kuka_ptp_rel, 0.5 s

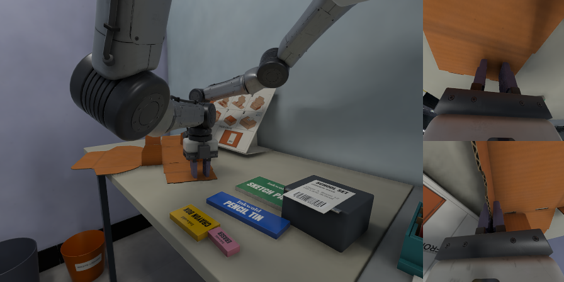R joints 45 15 -43 42 40 -74 -138, 628 -237 55, 2 2 -100, 45 89 3, 4. L joints 28 5 -69 77 27 -84 38, 387 -36 15, 1 1 -100, -42 -91 -1, 26. Torso joints 497. Base. Camera -85 368 260, 70 -67 -23, -69 -72 1

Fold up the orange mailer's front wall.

R: PTP_REL {A1 0.45, A2 0.47, A3 -0.60, A4 -0.42, A5 -0.45, A6 -0.46, A7 -1.14}
R: GRIP(0.0)
L: PTP_REL {A1 0.30, A2 -0.10, A3 0.17, A4 -0.50, A5 0.17, A6 0.17, A7 -0.34}
L: GRIP(29.7)
